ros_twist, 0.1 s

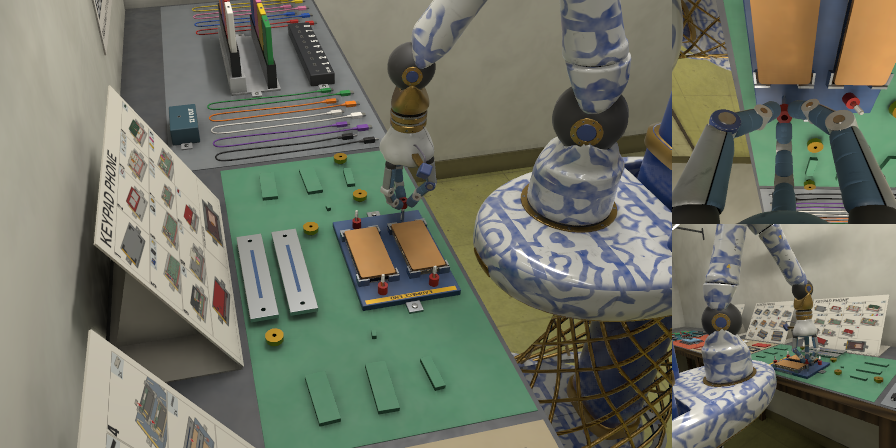R 323 -98 63, -1 0 -100, 86 -50 -1, 11, tips 0 -13 147, 12 7 147, -13 7 146. Base. Camera 662 822 768, -18 -77 -62, -97 23 -1

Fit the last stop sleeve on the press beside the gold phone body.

twist: {linear: {x: 0.004, y: 0.004, z: -0.072}, angular: {x: 0.00, y: 0.00, z: 0.00}}
gripper: {position: 0.000}
thumb: {thumb_x: 0.000, thumb_y: 0.000, thumb_z: 0.000}
index: {index_x: 0.000, index_y: 0.000, index_z: 0.000}
middle: {middle_x: 0.000, middle_y: 0.000, middle_z: 0.000}
cmd_vel: {linear: {x: 0.000, y: 0.000}, angular: {z: 0.00}}
